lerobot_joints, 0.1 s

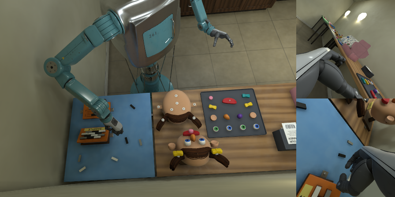R joints -40 65 19 114 44 -50 -19, 308 -511 85, -4 -50 -87, 83 48 -31, 9, tips 18 30 107, 18 64 108, 6 43 74. L joints -36 41 -7 83 38 47 92, 302 410 79, 77 -63 0, -63 -77 2, 96, tips 15 12 123, 21 -106 124, 4 -106 125. Torso joints 437. Base. Camera 648 -445 1114, -33 20 -92, 63 77 -6
{"right_j1.pos": -39.9, "right_j2.pos": 64.6, "right_j3.pos": 18.5, "right_j4.pos": 113.8, "right_j5.pos": 44.4, "right_j6.pos": -49.9, "right_j7.pos": -18.8, "right_grip.pos": 9, "right_thumb_x.pos": 18.0, "right_thumb_y.pos": 29.9, "right_thumb_z.pos": 106.5, "right_index_x.pos": 17.6, "right_index_y.pos": 64.1, "right_index_z.pos": 108.0, "right_middle_x.pos": 6.3, "right_middle_y.pos": 43.5, "right_middle_z.pos": 74.1, "left_j1.pos": -35.9, "left_j2.pos": 40.8, "left_j3.pos": -6.6, "left_j4.pos": 82.9, "left_j5.pos": 38.4, "left_j6.pos": 47.4, "left_j7.pos": 92.4, "left_grip.pos": 100, "left_thumb_x.pos": 15.1, "left_thumb_y.pos": 11.9, "left_thumb_z.pos": 123.1, "left_index_x.pos": 21.2, "left_index_y.pos": -105.6, "left_index_z.pos": 124.3, "left_middle_x.pos": 4.1, "left_middle_y.pos": -106.2, "left_middle_z.pos": 125.3, "t1.pos": 436.7, "forward.pos": 0.0, "left.pos": 0.0, "turn_left.pos": 0.0}

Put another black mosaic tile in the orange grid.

{"right_j1.pos": -35.9, "right_j2.pos": 69.8, "right_j3.pos": 11.8, "right_j4.pos": 108.1, "right_j5.pos": 53.9, "right_j6.pos": -39.4, "right_j7.pos": -29.3, "right_grip.pos": 9, "right_thumb_x.pos": 17.9, "right_thumb_y.pos": 29.5, "right_thumb_z.pos": 106.5, "right_index_x.pos": 17.5, "right_index_y.pos": 63.8, "right_index_z.pos": 107.9, "right_middle_x.pos": 6.3, "right_middle_y.pos": 43.6, "right_middle_z.pos": 74.3, "left_j1.pos": -35.9, "left_j2.pos": 40.8, "left_j3.pos": -6.6, "left_j4.pos": 82.9, "left_j5.pos": 38.4, "left_j6.pos": 47.4, "left_j7.pos": 92.4, "left_grip.pos": 100, "left_thumb_x.pos": 15.1, "left_thumb_y.pos": 11.9, "left_thumb_z.pos": 123.1, "left_index_x.pos": 21.2, "left_index_y.pos": -105.6, "left_index_z.pos": 124.3, "left_middle_x.pos": 4.1, "left_middle_y.pos": -106.1, "left_middle_z.pos": 125.3, "t1.pos": 436.6, "forward.pos": -0.1, "left.pos": -0.1, "turn_left.pos": 0.0}
